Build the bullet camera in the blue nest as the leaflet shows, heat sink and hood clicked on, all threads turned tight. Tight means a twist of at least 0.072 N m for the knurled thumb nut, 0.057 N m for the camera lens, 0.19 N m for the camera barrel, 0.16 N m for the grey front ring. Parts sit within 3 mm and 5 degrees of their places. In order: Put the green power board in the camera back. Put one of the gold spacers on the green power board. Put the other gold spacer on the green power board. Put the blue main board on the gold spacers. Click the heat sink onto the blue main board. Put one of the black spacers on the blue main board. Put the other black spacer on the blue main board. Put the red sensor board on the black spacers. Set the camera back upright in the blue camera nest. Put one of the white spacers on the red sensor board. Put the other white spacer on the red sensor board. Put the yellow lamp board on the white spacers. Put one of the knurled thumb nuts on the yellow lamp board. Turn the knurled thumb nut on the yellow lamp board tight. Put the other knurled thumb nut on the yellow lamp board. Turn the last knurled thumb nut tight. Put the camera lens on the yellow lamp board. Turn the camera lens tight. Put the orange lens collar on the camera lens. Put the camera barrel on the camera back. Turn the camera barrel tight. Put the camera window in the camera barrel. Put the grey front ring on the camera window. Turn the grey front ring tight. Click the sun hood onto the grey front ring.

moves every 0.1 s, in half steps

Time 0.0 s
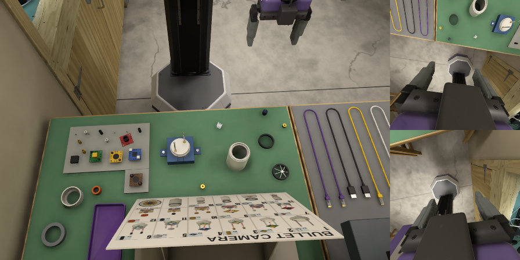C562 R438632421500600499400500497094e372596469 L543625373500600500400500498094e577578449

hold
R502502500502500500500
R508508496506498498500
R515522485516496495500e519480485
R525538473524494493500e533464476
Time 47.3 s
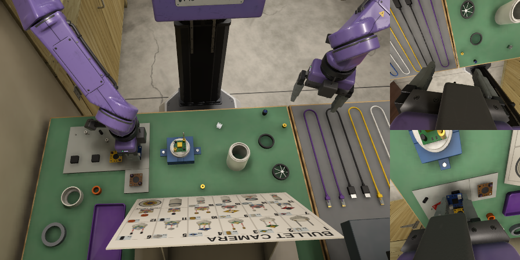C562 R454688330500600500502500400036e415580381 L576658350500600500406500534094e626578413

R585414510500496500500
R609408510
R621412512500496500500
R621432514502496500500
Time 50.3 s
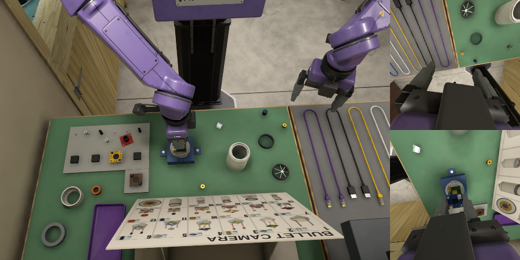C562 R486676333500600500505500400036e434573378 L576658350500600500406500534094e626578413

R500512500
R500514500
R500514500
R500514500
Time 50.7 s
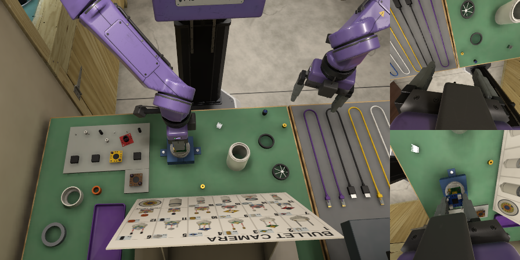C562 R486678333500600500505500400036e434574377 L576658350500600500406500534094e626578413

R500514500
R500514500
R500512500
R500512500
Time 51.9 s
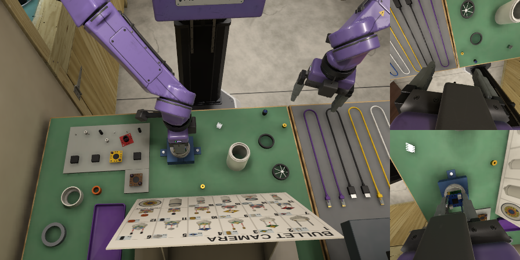C562 R486683333500600500505500400036e436576375 L576658350500600500406500534094e626578413

hold
hold
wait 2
R500500500500500500510
R500500500500500500507
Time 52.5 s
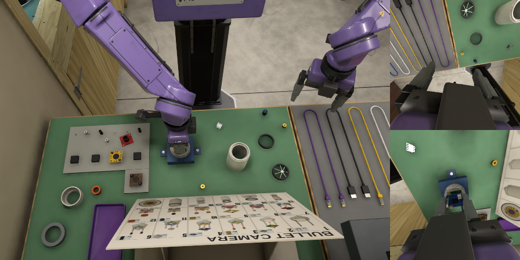C562 R486683333500600500505500400045e436576375 L576658350500600500406500534094e626578413

hold
hold
R500488500
R498466500
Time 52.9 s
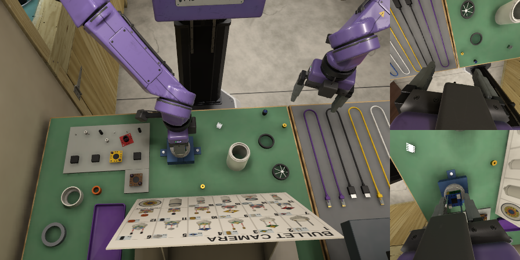C562 R486682333500600500505500400043e436576375 L576658350500600500406500534094e626578413

R500444502
R504434504
R513442509500498500491
R525466517500494500500
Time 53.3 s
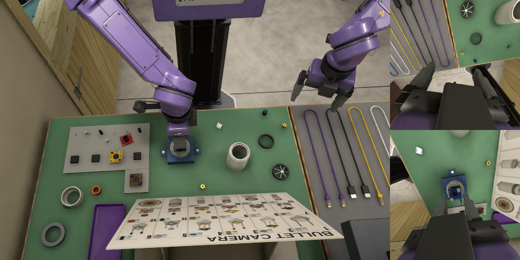C562 R487673334500600500506500400034e434571379 L576658350500600500406500534094e626578413

R542498528502488500500
R562530543502484500500
R581554556500480500500
R594568567500478500500e575524476
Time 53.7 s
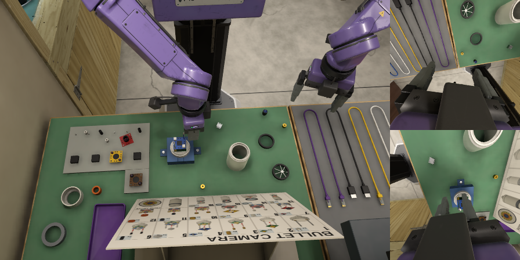C562 R495676339500600500513500401034e440571378 L576658350500600500406500534094e626578413

R600574573500478500500e583532476
R598574571500478498500
R587566564500480498500
R569552550500484498500
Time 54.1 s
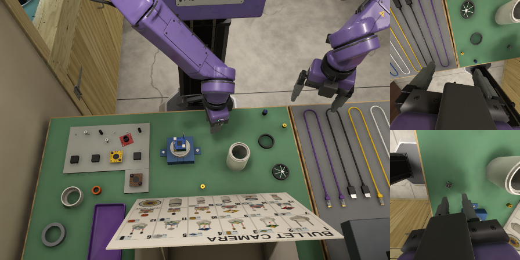C562 R511688350499600500525500403034e453576374 L576658350500600500406500534094e626578413

R548536536500488498500
R527520521
hold
hold
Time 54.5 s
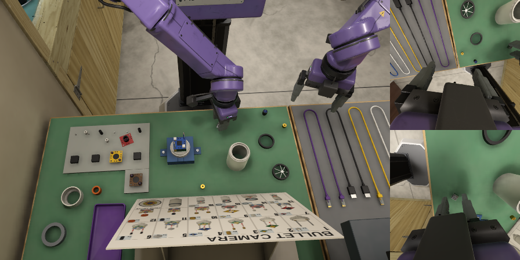C562 R517692355500600500530500405034e460579374 L576658350500600500406500534094e626578413

hold
hold
R498510500500498500500
R498520500500496502500
R498524500
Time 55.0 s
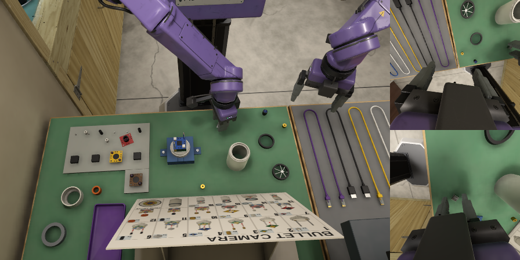C562 R517693355500600500531500405034e460580373 L576658350500600500406500534094e626578413

R500520498
hold
hold
hold
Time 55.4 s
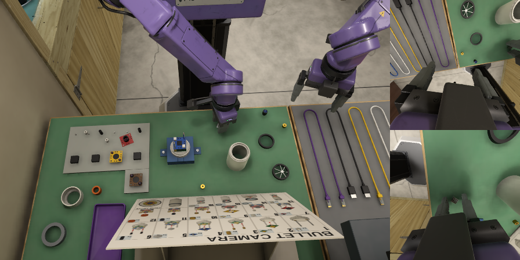C562 R517696355499600500532501405034e461581373 L576658350500600500406500534094e626578413

R500500500498500498477
hold
hold
hold
hold
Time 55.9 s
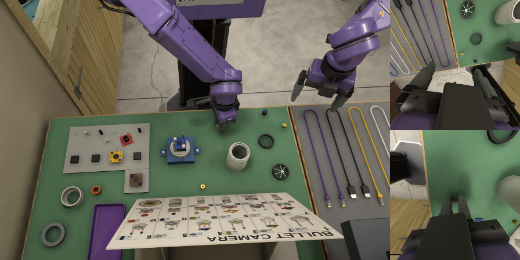C562 R517696355500600499532499405018e461581373 L576658350500600500406500534094e626578413

hold
R498492500
R498480500
R494462496500496500500
R485446491500492500500
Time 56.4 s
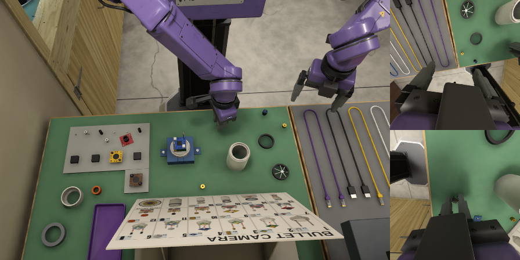C562 R517692355500600499533499405018e460579374 L576658350500600500406500534094e626578413

R465434476500482500500
R442428461502474502500
R423422446502464500500e396484505
R411418437500458500500e386490510
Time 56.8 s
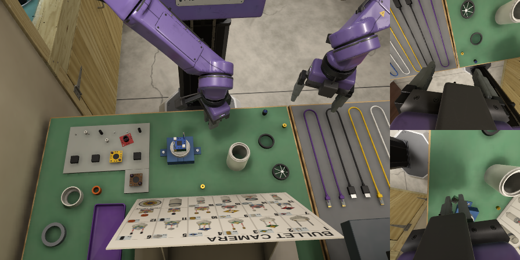C562 R508681348500600500546500411018e449575375 L576658350500600500406500534094e626578413

R404418433500456500500e387496514
R404424433500454500500e397500517
R413442438500458502500e415508514
R421464444500462502500
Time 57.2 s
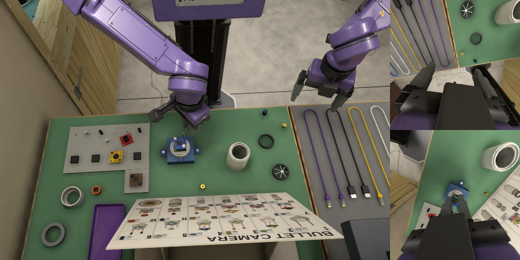C562 R493669338501600500567499426018e431575377 L576658350500600500406500534094e626578413

R442488459500472502500
R460502472500482500500
R479506485498490500500
hold
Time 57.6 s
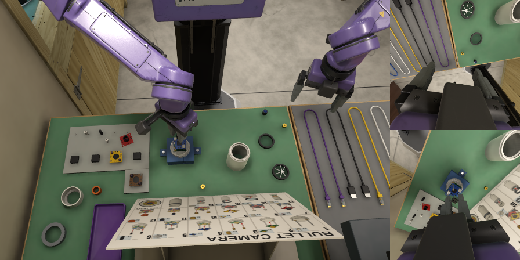C562 R486669333500600500574500433018e425577378 L576658350500600500406500534094e626578413

hold
R500500502500500500500
hold
hold
R500522500
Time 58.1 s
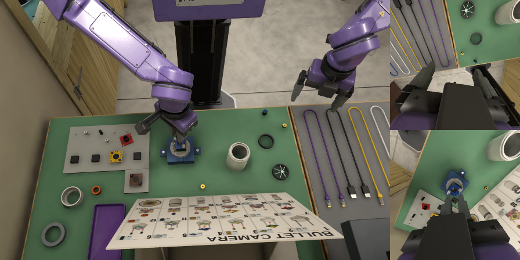C562 R486669333500600499575499433018e425577378 L576658350500600500406500534094e626578413

R500542502
R500558504
R500558502500500502500
R500546502
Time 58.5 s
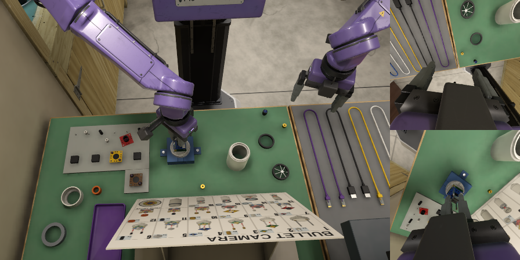C562 R486677333500600500575500433018e426580375 L576658350500600500406500534094e626578413

R502530502
R500518502
R500514500
R500514500
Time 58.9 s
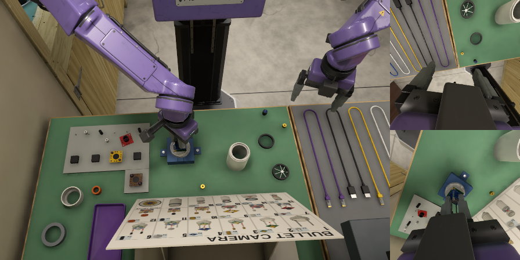C562 R486680333499600499574500433018e427582374 L576657351500600500406500534094e626578413

R500518500
R498520500
R498520500
hold
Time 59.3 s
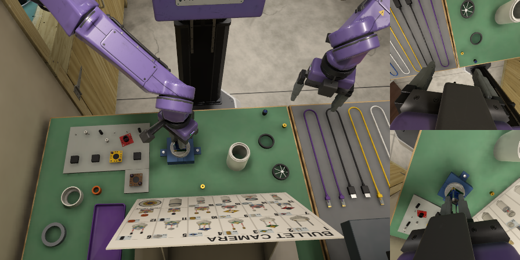C562 R486680333499600499575500433018e428582374 L576657351500600500406500534094e626578413

hold
hold
R500508500
R500502500
R500498500
